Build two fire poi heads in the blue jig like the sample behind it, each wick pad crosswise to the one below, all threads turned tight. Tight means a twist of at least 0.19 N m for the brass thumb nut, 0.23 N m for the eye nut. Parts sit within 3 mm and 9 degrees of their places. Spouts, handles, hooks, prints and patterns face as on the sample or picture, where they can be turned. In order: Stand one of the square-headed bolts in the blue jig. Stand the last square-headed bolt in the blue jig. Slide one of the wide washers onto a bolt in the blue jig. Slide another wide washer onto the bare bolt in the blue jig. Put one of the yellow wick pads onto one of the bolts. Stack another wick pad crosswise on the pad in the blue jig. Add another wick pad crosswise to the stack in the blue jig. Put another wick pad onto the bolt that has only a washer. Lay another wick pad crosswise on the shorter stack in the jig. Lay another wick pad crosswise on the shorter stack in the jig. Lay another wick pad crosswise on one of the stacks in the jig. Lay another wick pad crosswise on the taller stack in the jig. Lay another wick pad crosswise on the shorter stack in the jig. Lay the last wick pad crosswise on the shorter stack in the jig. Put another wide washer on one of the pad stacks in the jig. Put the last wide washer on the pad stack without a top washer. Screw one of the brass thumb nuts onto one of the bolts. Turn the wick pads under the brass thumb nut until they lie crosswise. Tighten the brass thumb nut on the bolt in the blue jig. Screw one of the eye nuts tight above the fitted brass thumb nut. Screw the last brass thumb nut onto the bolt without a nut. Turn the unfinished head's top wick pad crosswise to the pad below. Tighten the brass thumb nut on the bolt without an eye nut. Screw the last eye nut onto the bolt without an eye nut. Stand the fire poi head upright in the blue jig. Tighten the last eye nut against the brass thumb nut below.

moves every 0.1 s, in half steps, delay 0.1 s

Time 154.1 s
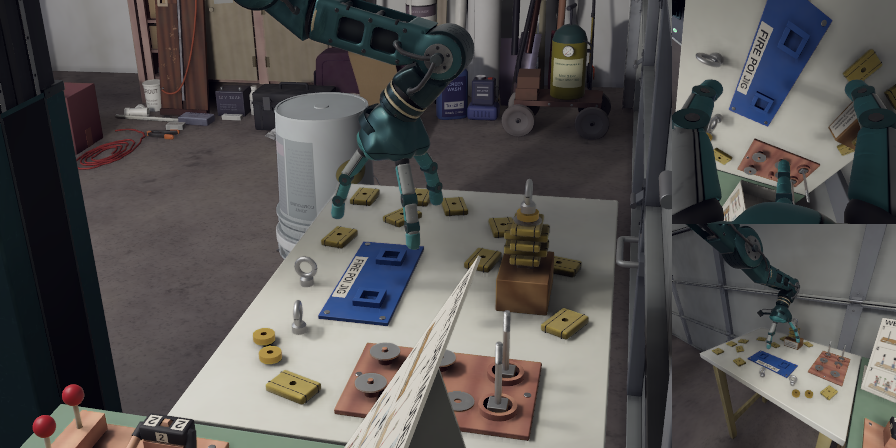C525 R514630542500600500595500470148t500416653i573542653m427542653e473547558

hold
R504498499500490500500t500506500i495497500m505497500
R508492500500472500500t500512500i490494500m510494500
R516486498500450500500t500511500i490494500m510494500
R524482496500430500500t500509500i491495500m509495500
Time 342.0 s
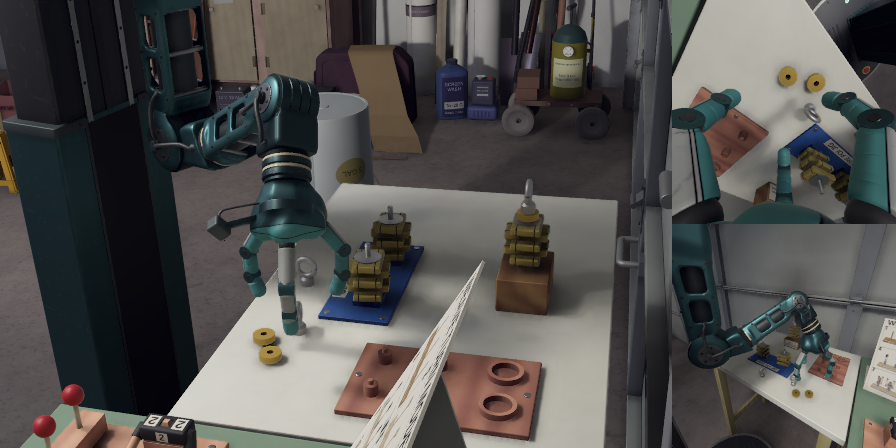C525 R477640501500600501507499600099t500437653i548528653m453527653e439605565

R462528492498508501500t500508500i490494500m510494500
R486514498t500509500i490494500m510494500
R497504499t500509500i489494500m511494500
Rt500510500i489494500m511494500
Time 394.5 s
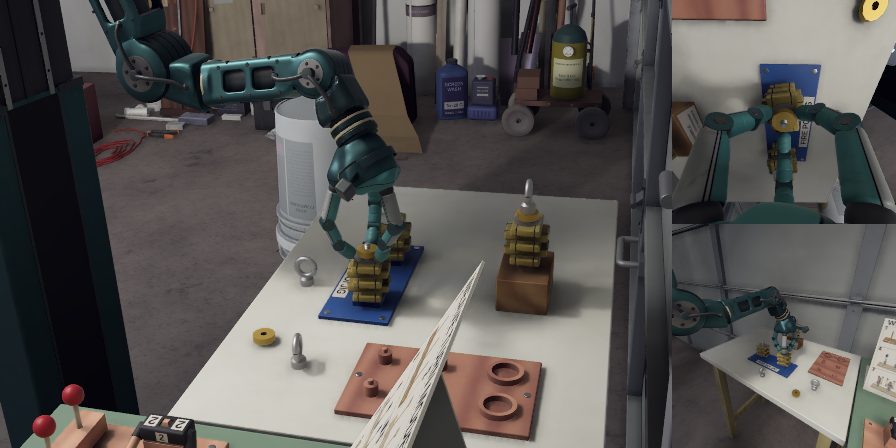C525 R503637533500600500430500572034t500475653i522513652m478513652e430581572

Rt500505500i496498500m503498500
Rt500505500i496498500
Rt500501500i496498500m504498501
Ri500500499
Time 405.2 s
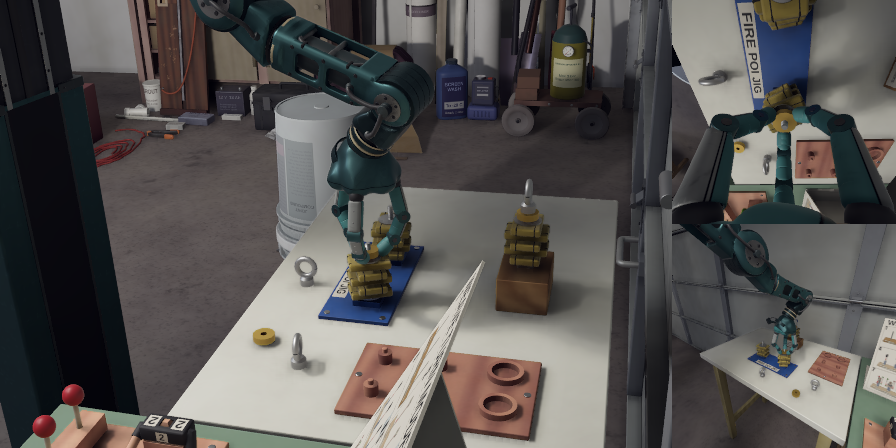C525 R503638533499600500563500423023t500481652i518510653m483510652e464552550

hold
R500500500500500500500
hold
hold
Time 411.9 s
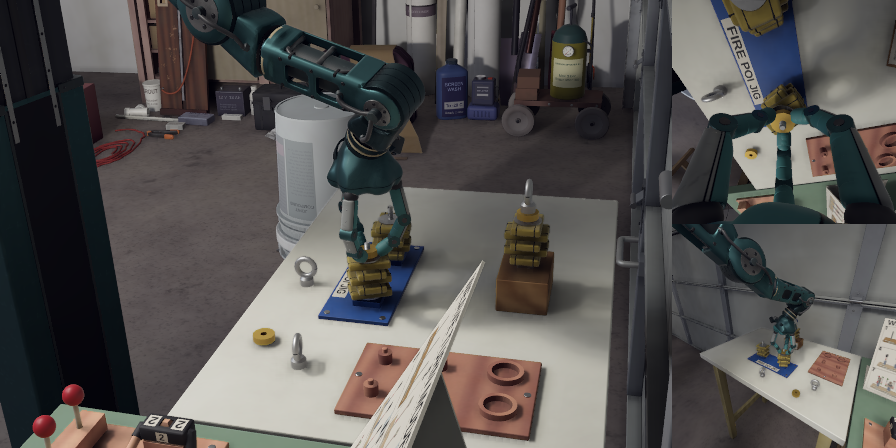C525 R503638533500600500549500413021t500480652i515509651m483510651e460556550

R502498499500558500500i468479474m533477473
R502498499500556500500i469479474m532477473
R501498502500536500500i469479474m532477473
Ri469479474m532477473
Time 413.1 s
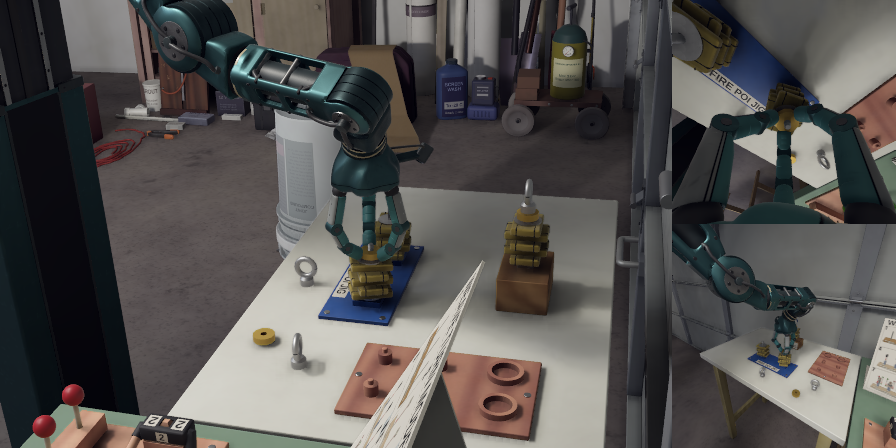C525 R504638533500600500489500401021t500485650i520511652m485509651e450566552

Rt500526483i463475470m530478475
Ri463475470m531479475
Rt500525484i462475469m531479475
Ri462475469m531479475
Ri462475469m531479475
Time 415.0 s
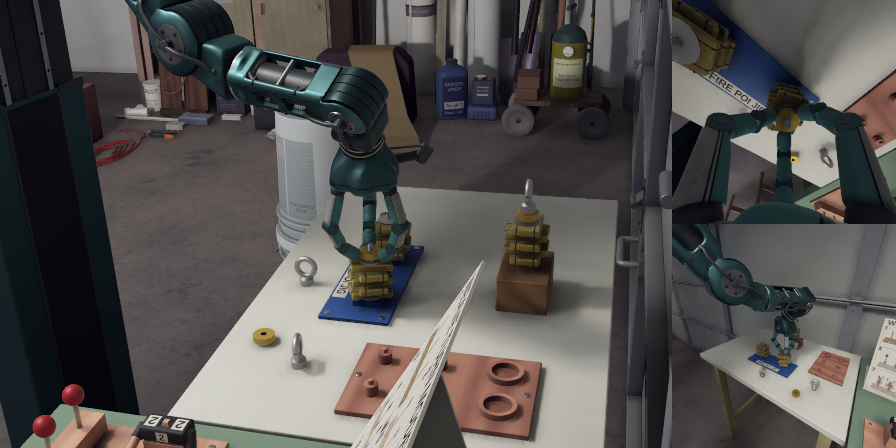C525 R503638533500600499489500401028t500480650i522513653m482511651e448567553

Ri499500499
Rt500504498i494497497m505497497
Rt500510497i489494495m510494495
Rt500513496i485492493m514492493
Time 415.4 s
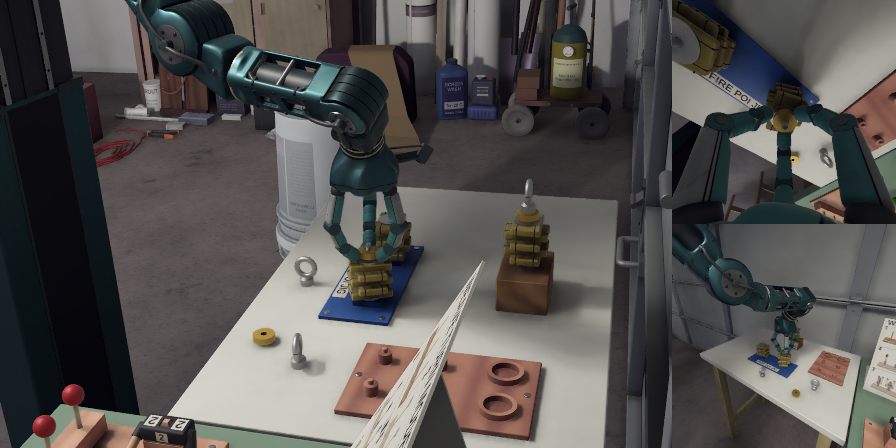C525 R503638533500600499489500401027t500477652i519511652m482510653e448567553

R500500500t500510496
Rm514492493
hold
hold
R502500499503522501500t500517492i476487486m523487486
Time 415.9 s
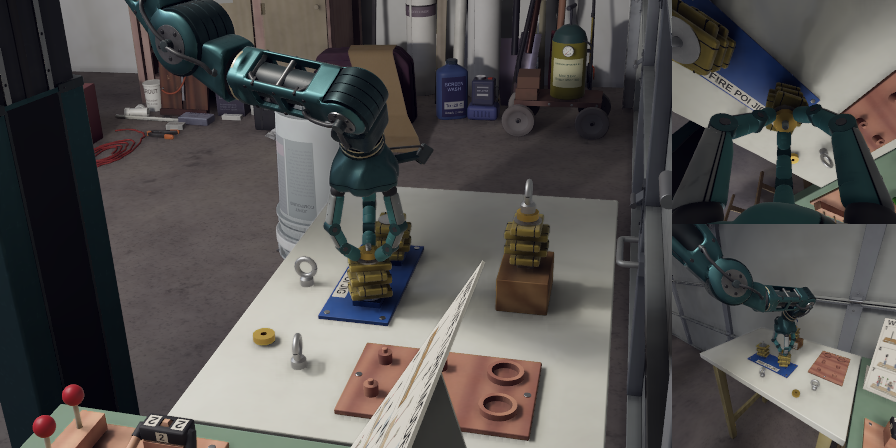C525 R503638533500600500489500401023t500481652i518511652m483510652e448567553

R502500499503544501500t500527484i465480474m534481474
R502500499500552500500t500529482i463479470m536479470
R502500499500550500500t500529482i464480471m538479469
R500500500500532500500i466481472m538479469
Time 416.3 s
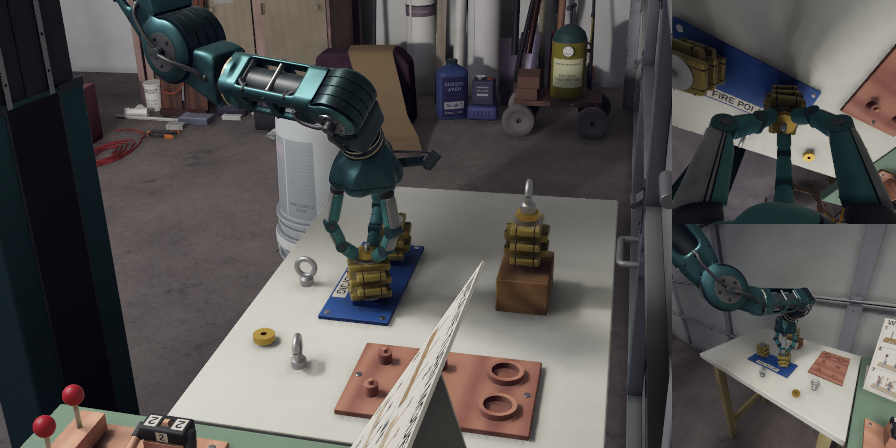C525 R504638533499600500458500409021t500482651i515509651m481511652e444570555

Rt500527483i467482473m539478469
Ri467482473m539478469
Ri467483473
R498500501501506497500i467483473
R498500501499520498500i466483473
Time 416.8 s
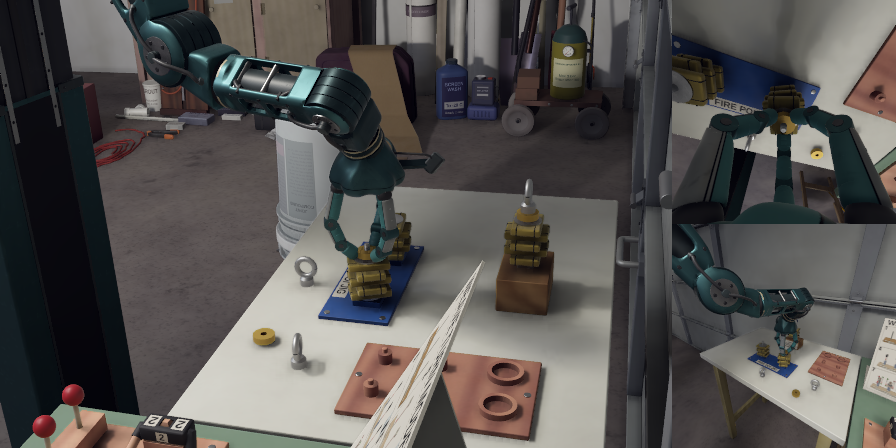C525 R504638533499600500454500411021t500483651i515509651m481511652e443571556

R498500501500536500500i466483473
R499500503500544500500i466484473
R499500503502542499500i466484474
R502500504499528498500t499531482i467485475m537479469
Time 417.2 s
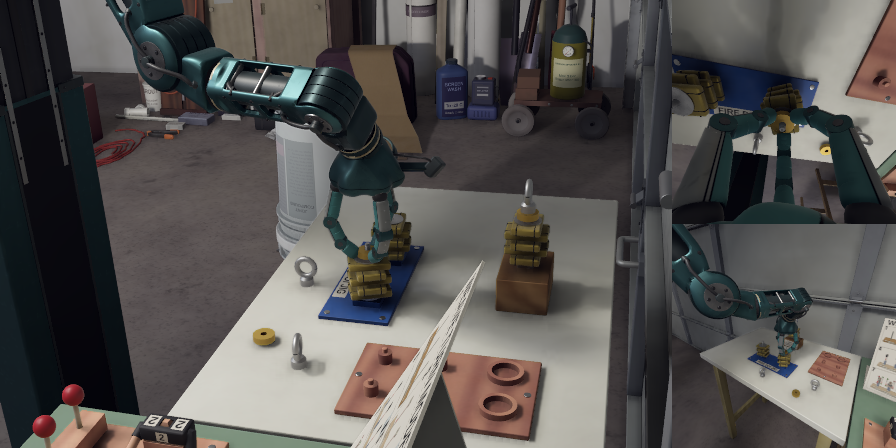C525 R504638533499600500438500422021t500480652i514508651m483510652e440573558

Rt499532481i467485475
Rt499532481i468485476
Rt499532481i468485476
Rt499532481i468485476
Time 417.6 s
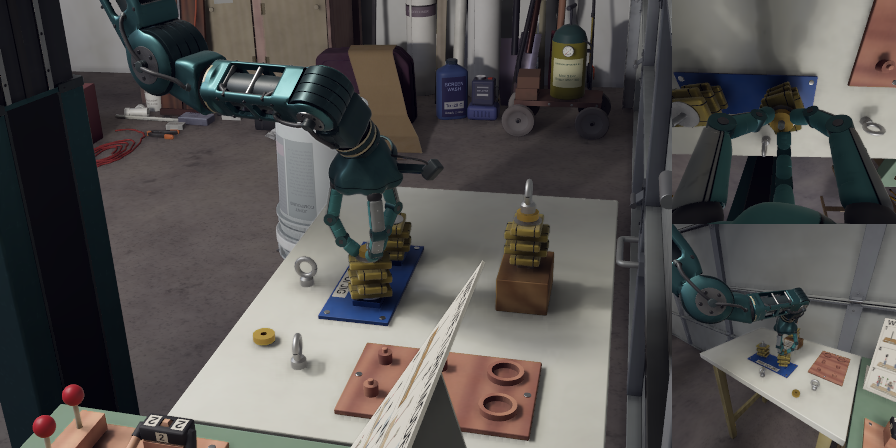C525 R504638533500600500429500429021t500479652i514508650m484509651e438575559

R502500499t500519491i480491489m522487486
R501502497500500500500t500502499i498499499m502499499
R501502497500496500500t500499500i501500500m499500500
R499502498500488500500t500499500i501501500m499501500
R499502498500476500500t500499500i501501500m499501500
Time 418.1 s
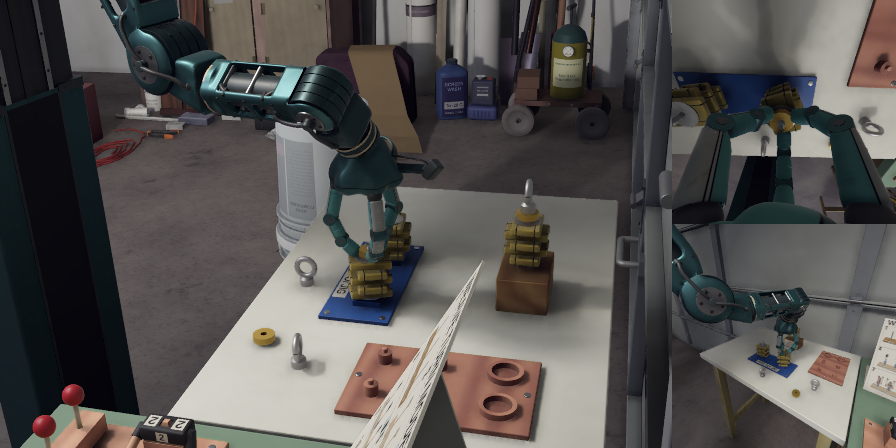C525 R504638533500600500431500428025t500476652i516509651m482510652e439574559

R502502499500458500500t500498500i501501500
R502500499500448500500
R500500500500452500500m499500499
R500498500500468500500t500501499
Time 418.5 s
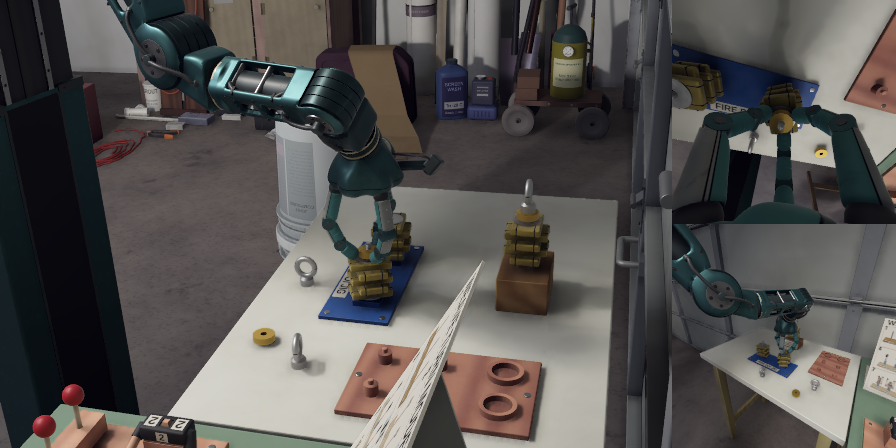C525 R504638533500600500452500412028t500475652i517510651m481511652e442572556

R501498502501484502500
hold
R500500500500500500500t500501500
hold
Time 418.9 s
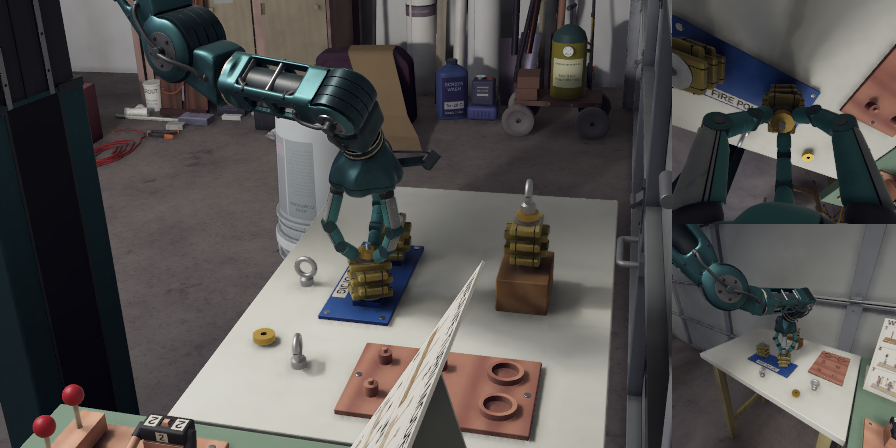C525 R504638533500600500466500406028t500476651i518510651m481511651e445569554

hold
Rm501500500
Rt500500501i500500501m500500501
Rt500503501i498499501m502499501
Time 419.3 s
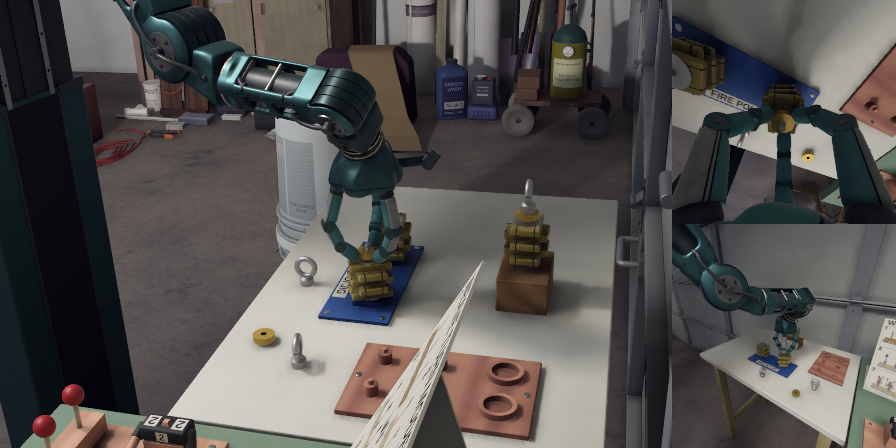C525 R504638533500600500466500406028t500476652i518510651m480511651e445569554

hold
Rt500505500i496498500m504498500
Rt500503499i497498499m503498499
Rt500506497i492495496m508495496
Rt500510495i487493493m513492493
Rt500511495i487492493
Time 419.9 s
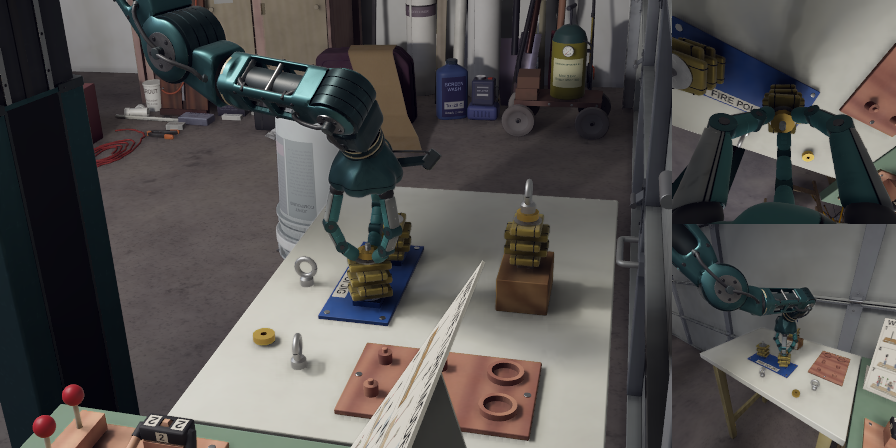C525 R504638533500600500466500406024t500478652i516509652m482511652e445569554

hold
hold
R500500500500522500500t500513494i484491491m517490491
R502500499500542500500t500522488i473484481m528484481
R499500498500552500500t500530482i465480471m536479471
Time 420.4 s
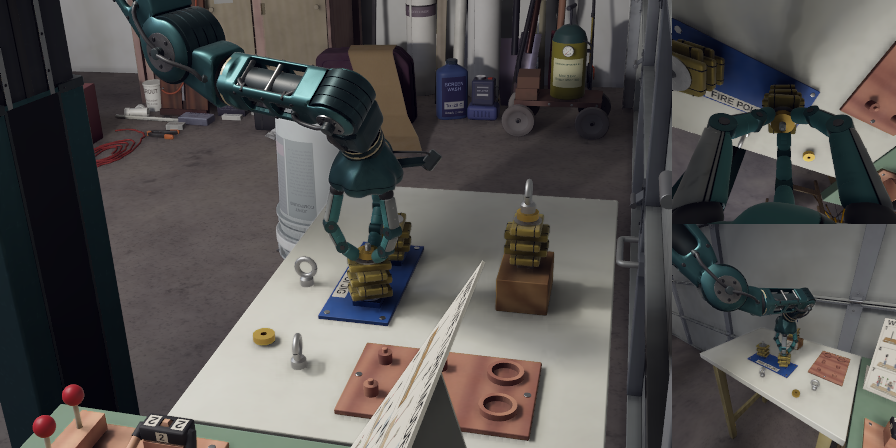C525 R504638533500600500461500408023t500479652i516509652m482510652e444570555

R500500500500550500500i465480470m537479470
R500498500500532500500i466481471
Ri467481472
R501500502499504498500
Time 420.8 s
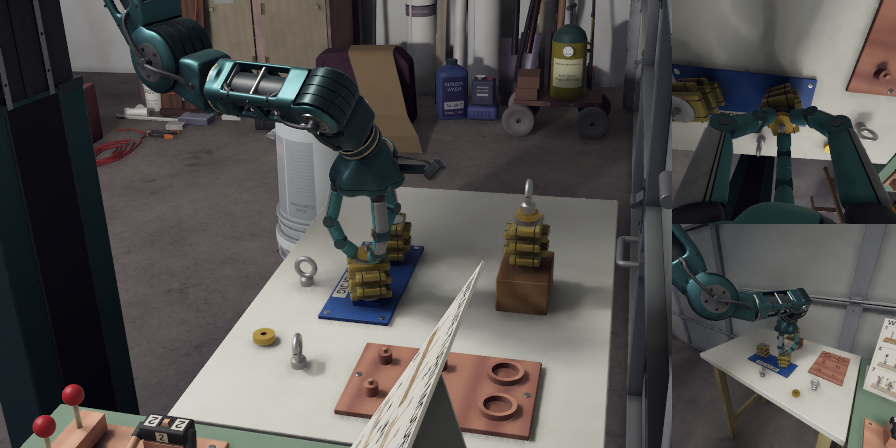C525 R504638532499600500434500425021t500481651i514508651m482511652e440574558

Ri467482472
hold
R501500502500504500500
R500500500500518500500
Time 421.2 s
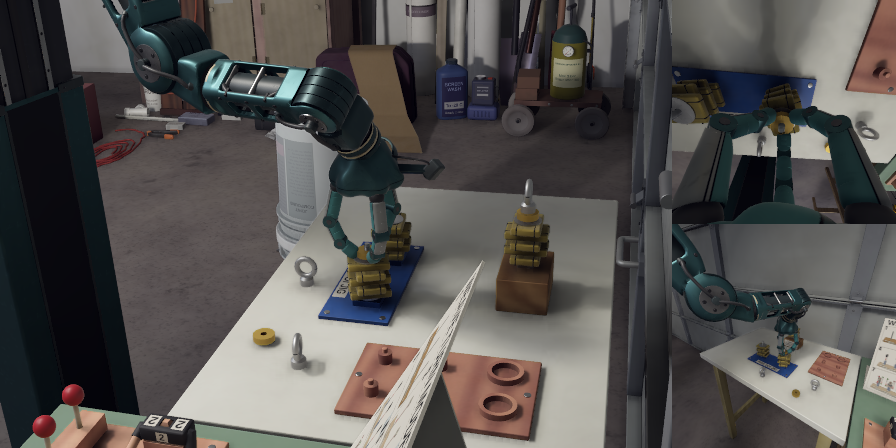C525 R504638532500600500434500425021t500481651i514508651m482511652e439574558

R500500500500534500500
R498500501500542500500i467482472
R501498502499542498500i467483473
R503500501499528498500t500531481i468483475m534480472
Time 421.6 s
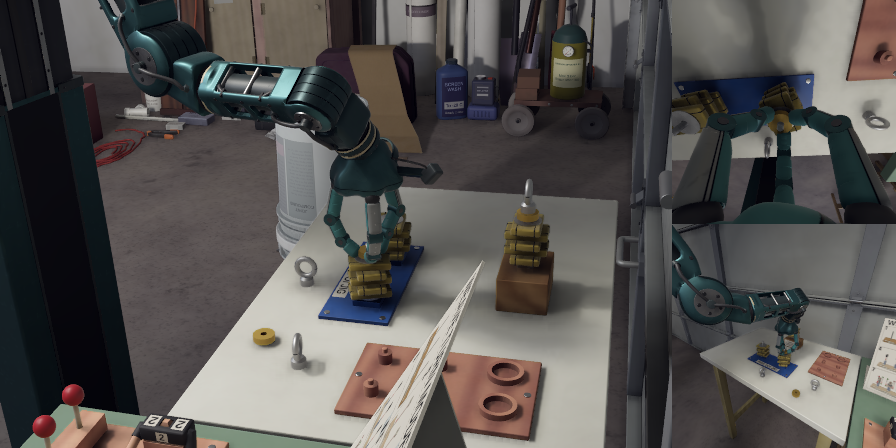C525 R503638532500600501419500441021t500478652i513507650m484509651e436576561

hold
R502500499
hold
Rt500525487i475487483m526484481
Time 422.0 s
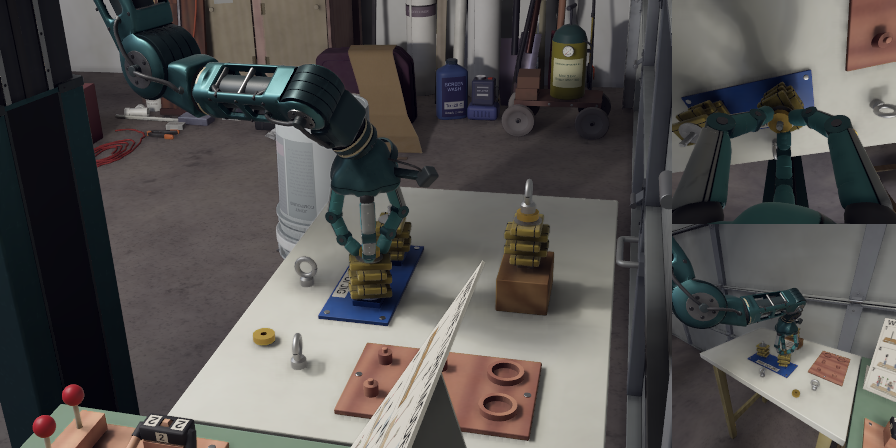C525 R503638532500600500415500448020t500477652i513507650m484509651e435577562

R501500502t500509496i491495495m510494495
R499500503500498500500t500499500i501500500m500500501
R499500503500492500500t500499500m499501500
R501500502500482500500t500499500i501501500m498501500
R501502502500464500500t500499499
